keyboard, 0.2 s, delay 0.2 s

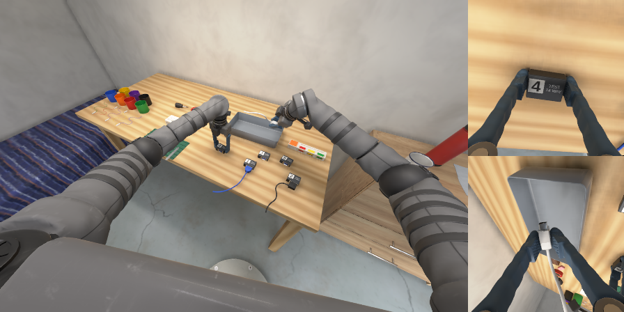R 196 478 621, -16 78 61, -37 52 -77, 14. L -64 604 578, 0 100 0, 85 0 -53, 54. Camera 1423, 0 76 65, 100 0 0

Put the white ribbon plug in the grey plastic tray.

R> d4 f32 w10 k2 l5 x13 L> f1 x10
